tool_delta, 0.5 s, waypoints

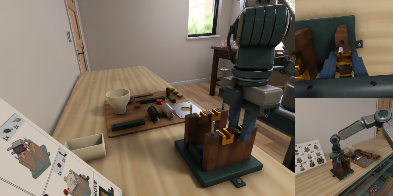R 203 230 316, 0 100 0, 27 0 -96, 26. Base. Camera 342, -2 39 92, 100 6 0

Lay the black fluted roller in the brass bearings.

R500500501500500500552 B500500500
